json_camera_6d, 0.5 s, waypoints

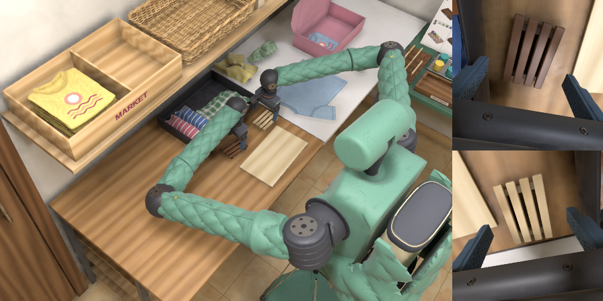R 179 -173 2159, -3 61 79, -75 -54 38, 98. L 32 -46 2055, -4 60 80, 70 59 -41, 98. Base. Camera 2474, 4 -61 -80
{"right": {"position": [0.179, -0.173, 2.159], "rotation": [-0.664, 0.581, -0.471, -0.747, -0.544, 0.382], "gripper": 0.098}, "left": {"position": [0.032, -0.046, 2.055], "rotation": [0.716, -0.539, 0.444, 0.697, 0.587, -0.411], "gripper": 0.098}, "base": [0.000, 0.000, 0.000]}

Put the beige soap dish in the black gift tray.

{"right": {"position": [0.182, -0.168, 2.172], "rotation": [-0.655, 0.587, -0.476, -0.755, -0.536, 0.377], "gripper": 0.090}, "left": {"position": [0.033, -0.036, 2.065], "rotation": [0.719, -0.536, 0.442, 0.694, 0.590, -0.413], "gripper": 0.091}, "base": [0.000, 0.000, 0.000]}
